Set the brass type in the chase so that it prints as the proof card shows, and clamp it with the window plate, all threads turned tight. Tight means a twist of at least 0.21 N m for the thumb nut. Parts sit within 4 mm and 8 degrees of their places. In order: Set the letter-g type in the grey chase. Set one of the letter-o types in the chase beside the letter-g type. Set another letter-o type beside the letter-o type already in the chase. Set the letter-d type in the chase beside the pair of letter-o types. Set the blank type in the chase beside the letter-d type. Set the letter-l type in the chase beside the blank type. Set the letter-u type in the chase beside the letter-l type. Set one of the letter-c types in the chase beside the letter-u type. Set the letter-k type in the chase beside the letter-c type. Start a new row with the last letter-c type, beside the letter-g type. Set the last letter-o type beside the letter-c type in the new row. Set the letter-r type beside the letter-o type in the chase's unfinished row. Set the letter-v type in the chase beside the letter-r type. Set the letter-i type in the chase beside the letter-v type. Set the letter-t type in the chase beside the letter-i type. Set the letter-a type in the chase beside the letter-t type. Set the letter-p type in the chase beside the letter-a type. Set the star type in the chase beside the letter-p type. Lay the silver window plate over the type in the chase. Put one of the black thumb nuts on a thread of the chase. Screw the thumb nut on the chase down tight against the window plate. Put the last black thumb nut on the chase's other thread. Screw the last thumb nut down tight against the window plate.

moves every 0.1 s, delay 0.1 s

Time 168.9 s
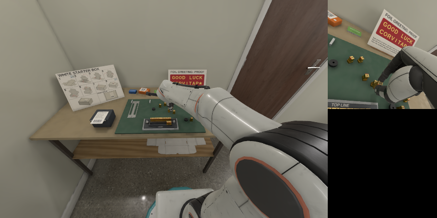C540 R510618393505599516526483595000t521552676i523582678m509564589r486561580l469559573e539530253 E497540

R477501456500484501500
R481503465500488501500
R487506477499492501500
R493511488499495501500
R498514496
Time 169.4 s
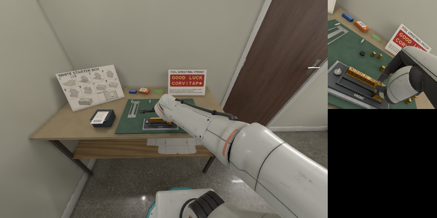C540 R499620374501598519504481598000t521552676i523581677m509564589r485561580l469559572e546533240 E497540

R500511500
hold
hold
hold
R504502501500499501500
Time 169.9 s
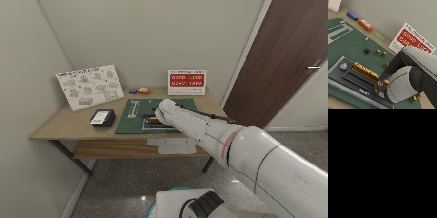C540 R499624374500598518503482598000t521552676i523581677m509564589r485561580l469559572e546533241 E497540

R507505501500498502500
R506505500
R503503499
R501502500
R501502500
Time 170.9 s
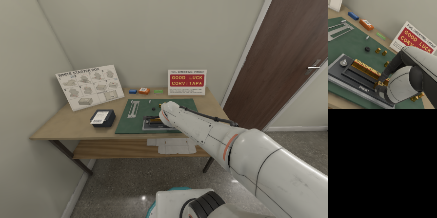C540 R501627373498598518501482598000t521552676i523582677m509564589r485561580l469559572e545533240 E497540

R500502504492501496500
R501502504492501495500
R501501503494500495500
R502500502496499498500
R502500501498500502500
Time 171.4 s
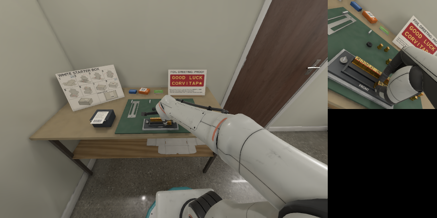C540 R501628374506600507501493600000t521552676i523581677m509564589r485561580l469559572e542531247 E497540

hold
R502500500
hold
hold
Rt500510497i501491497
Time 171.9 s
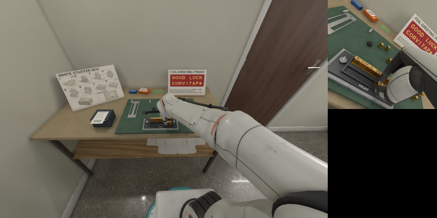C540 R502629375503600506501494600000t521552676i523581677m509564589r485561580l469559572e542531247 E497540

Rt500503499i501497499
R501499499t500499500i500501500
Rt500499500
Rt500499500i499502500
hold
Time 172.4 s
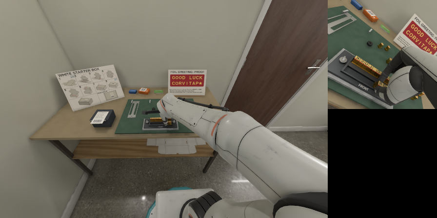C540 R502628374503600506501494600002t521550676i523583677m509564589r485561580l469559572e542531247 E497540

hold
Ri500501500
R501499499
R501497499r501500500l499500500
R500494499t500498500i499503500
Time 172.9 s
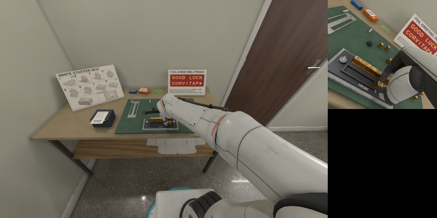C540 R502628374503600506501494600003t521549676i523584677m509564589r485561580l469559572e542531246 E497540

R500489500t500491500i499509500m500501505r501497504l499500504
R501485501500499500500t500490500i499509500m500500507r500497509l501497507
R503486510499498500500i499506501m500496508l502498505
R506490520498496501500i500502501m499498508l502498507
R509495532497494501500t501499501m499501505r500500503l501499506
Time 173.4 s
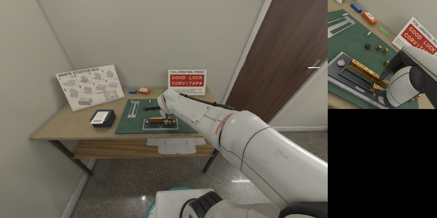C540 R502622377503600505499495600017t521540676i521594678m510562597r486558588l469557579e541531248 E497540

R511496542497493501500m499502505r500500503l501498504
R512498547496492501500m500500503r500500503l501500502
R513499548497492501500i499500500m500500503r500500503
R513502547498492501500m500500502
R512505542498493501500m500500502
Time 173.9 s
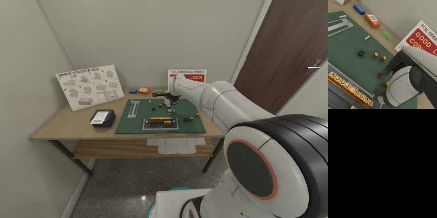C540 R508622400502600497484503599018t521539677i522594678m509562603r486557592l470556584e535531273 E497540

R508510529499495501500
R505511516500497500500
R503507506r499500501
hold
Rr500500501
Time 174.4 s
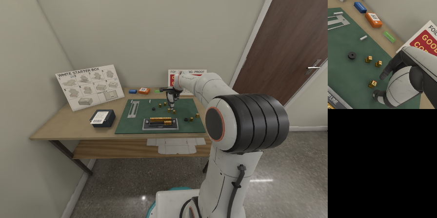C540 R511626412502600494477506597018t521539677i521594678m509562605r486557593l470556584e534534284 E497540

hold
hold
Ri501500500m499500501
R499501500
R495505502
R494509502
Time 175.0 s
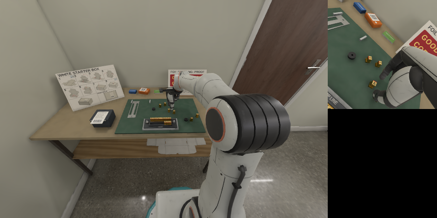C540 R511626412501600495478505597018t521539677i522595678m508562605r486557594l470556584e534534283 E497540

R496511501
R499511500
R500510499
R501507499t500507500i500494500
R501503499t500512500i501488500
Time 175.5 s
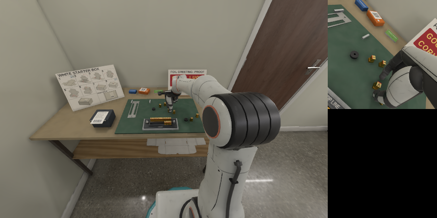C540 R509632413502600495478505597018t521539677i523595678m508562606r486557594l470556584e533535286 E497540

Rt500513500i501487500
Rt500504499i500495499m500500499r500500499
Rt500509497i501491497m500500497r500500497l500500498
Rt501513495i502487495m500499495r500500496l500500496
Rt501516495i502486495m500500495r500500496l501500496
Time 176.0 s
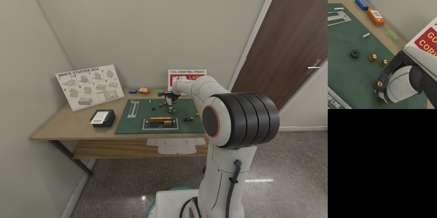C540 R509634413502600495478505597000t521551676i523582678m508562604r486557592l470556583e533535286 E497540

Rt502514496m501500495r500500496l501501496
Rm501500496r500500496l501501496
R500497499i501487496m501500496r499500496
R500490499m500500496r499501496l500501497
R501479499m500500496r500501496l500501497
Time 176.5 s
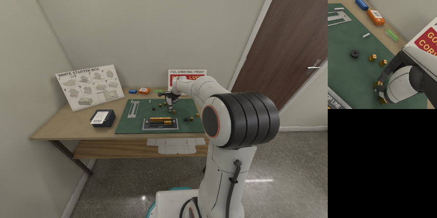C540 R509633413502600495478505597000t521552676i523582678m509562597r486557586l470557578e533535286 E497540

R501471498500503500500m500500496r500501496l500501497
R500469496500508500500m500500496r500501497l500501497
R498475493499514500500
R497485491499521500500m500501497r499502498l500501498
R497491490499525500500
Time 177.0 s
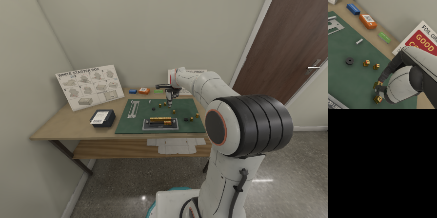C540 R509620411500600494493506600000t521552676i523582678m509562591r486558581l469559573e533533280 E497540

R496494488499529500500
R496497487498531499500m500501499r500502499
R496499486498533499500
R495500485498536500500
R495500485498538500500
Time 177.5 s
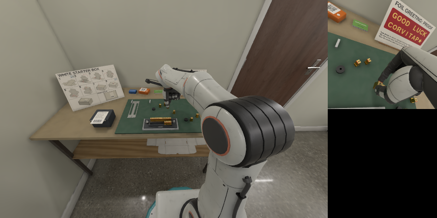C540 R506618404495600494549508587000t521552676i523582678m509564589r486561579l469559572e530533279 E497540

R495500484497539500500
R495500484497538500500
R495501484497538501500
R495501483497539501500
R495501483498539501500
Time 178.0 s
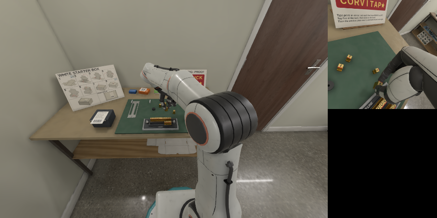C540 R503618396489599498594511531000t521552676i523582678m509564589r486561579l469559572e523537289 E497540

R495501483498538501500
R495501482498538502500
R495501483498538502500
R495501483498539502500
R494501483499539502500
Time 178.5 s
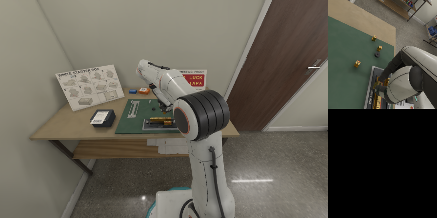C540 R500618387488599507591514460000t521552676i523582678m509564589r486561579l469559572e519541298 E497540

R494500482499538502500
R495500482500538503500
R495500482500538503500
R495501482500538502500
R494501483500537502500
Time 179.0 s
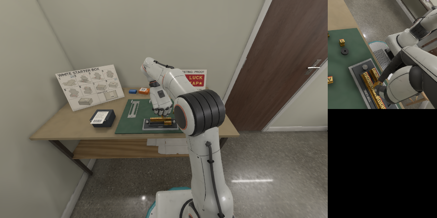C540 R497618379493599516540517410000t521552676i523582678m509564589r486561579l469559572e521542299 E497540

R495504485500532502500
R496507489500523502500
R498511493500514501500
R500515496
R501513498
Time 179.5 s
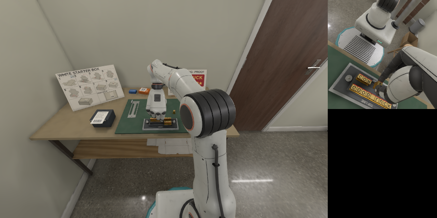C540 R495621374501598518498518402000t521552676i523582678m509564589r486561579l469559572e524540297 E497540

R501506499
hold
R501499499500500501500
hold
hold
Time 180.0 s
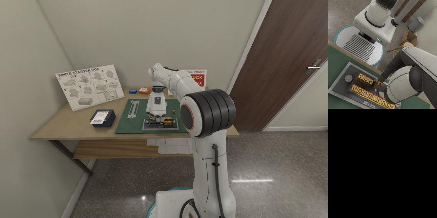C540 R495625374500598518497518402000t521552676i523582678m509564589r486561579l469559572e524540297 E497540

R503501501495499500500
R505503503491499499500
R505504503493499499500
R503503500
R501502499
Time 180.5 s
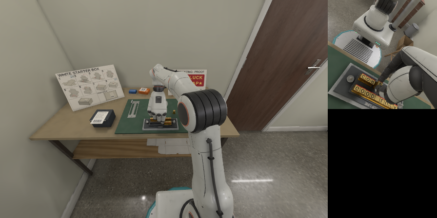C540 R496627374500600509498509400000t521552676i523582678m509564589r486561579l469559572e523544303 E497540

R501501499
R501500498
R501500496t501513496i502486495
hold
R501501499499500500500
